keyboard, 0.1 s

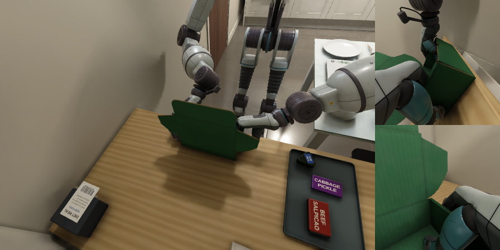R -85 639 434, 0 80 -60, -94 -20 -27, 44, tips 34 29 152, 29 93 155, 6 93 154. L 113 623 354, -40 81 -43, 90 26 -36, 5, tips 23 -44 151, 29 -69 152, 6 -71 154. Base. Camera 1500, -10 79 60, 99 13 0

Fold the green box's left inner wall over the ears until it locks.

R> z7 L> a1 w1 k2 x5
